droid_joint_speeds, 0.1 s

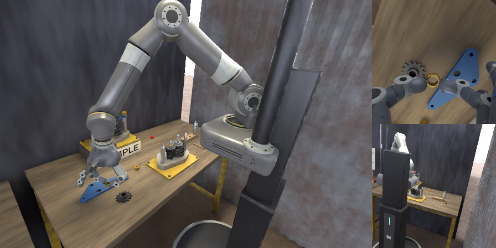R joints -43 48 10 104 -24 33 27, 394 420 85, 0 1 -100, 88 48 1, 18, tips 0 -24 158, 30 99 175, 0 18 160, -30 96 176. Torso joints 872. Base. Camera -159 665 589, 56 -74 -37, -77 -63 9

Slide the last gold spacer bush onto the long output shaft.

[0.34, -0.46, -0.02, 0.61, 0.12, -0.16, -0.03, 0.98, 0.000, 0.000, 0.000, 0.000, -0.038, 0.011, 0.000, 0.000, 0.000, 0.000, -0.022, -0.002, 0.000, 0.000, 0.000, 0.00]
